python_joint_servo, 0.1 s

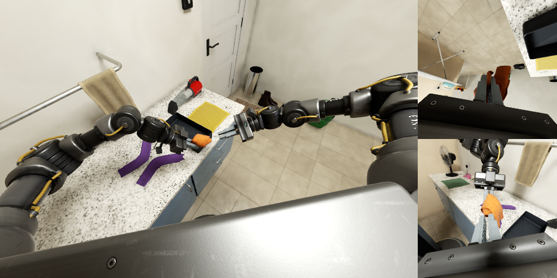R joints 87 52 -124 112 3 25 -136, 458 -125 564, 0 94 -34, 95 11 29, 7. L joints 59 27 -69 107 -60 -10 65, 460 -12 508, 0 -70 -71, 100 1 0, 6. Torso joints 941. Base. Head -10 55. Camera 121 -12 1039, 56 -10 -82, -17 -98 0
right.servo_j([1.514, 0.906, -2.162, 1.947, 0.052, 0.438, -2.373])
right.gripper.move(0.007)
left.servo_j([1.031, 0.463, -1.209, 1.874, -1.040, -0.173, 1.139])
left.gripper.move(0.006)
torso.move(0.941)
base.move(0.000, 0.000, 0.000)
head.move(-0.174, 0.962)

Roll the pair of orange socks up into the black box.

right.gripper.move(0.009)
left.servo_j([1.031, 0.463, -1.209, 1.873, -1.040, -0.171, 1.138])
left.gripper.move(0.000)
base.move(0.000, 0.000, -0.025)
